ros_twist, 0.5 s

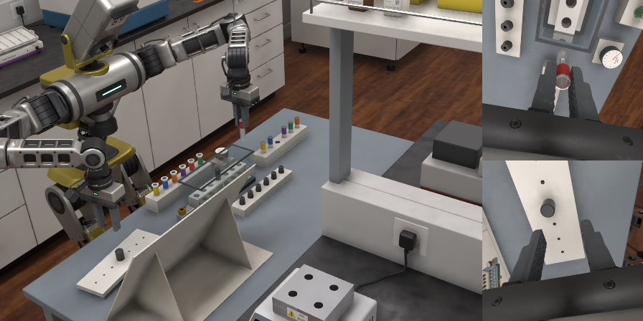R 386 -306 126, 0 0 -100, -99 -15 0, 40. L 425 212 193, -1 0 -100, -100 0 1, 15. Base. Camera 1506 -1112 1071, -55 66 -51, 79 60 -7

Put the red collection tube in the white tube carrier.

right_twist: {linear: {x: 0.000, y: 0.000, z: 0.000}, angular: {x: 0.00, y: 0.00, z: 0.00}}
right_gripper: {position: 0.040}
left_twist: {linear: {x: 0.000, y: -0.051, z: -0.097}, angular: {x: 0.00, y: 0.00, z: 0.00}}
left_gripper: {position: 0.010}
cmd_vel: {linear: {x: 0.000, y: 0.000}, angular: {z: 0.000}}
